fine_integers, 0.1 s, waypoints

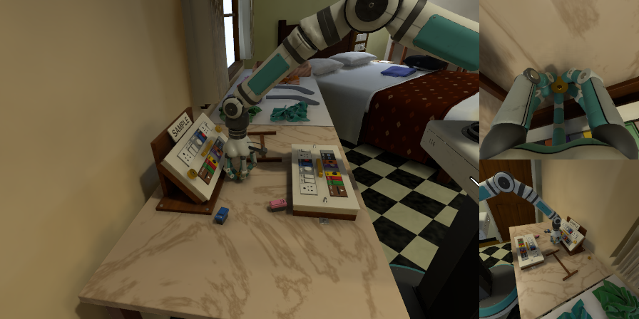R 687 -145 798, 0 0 -100, 99 17 0, 24, tips 0 -20 147, 20 -6 147, 13 17 147, -12 16 147, -18 -6 146. Base. Camera 541 583 1294, 17 -84 -51, -99 -17 -5
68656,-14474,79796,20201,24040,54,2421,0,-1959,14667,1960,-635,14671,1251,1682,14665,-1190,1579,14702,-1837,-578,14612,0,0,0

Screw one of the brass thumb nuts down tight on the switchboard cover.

60465,-19601,84212,16302,26850,26,934,0,-507,13897,-33,37,13507,22,-42,13505,116,-135,13475,-167,-11,13599,-52,15,1
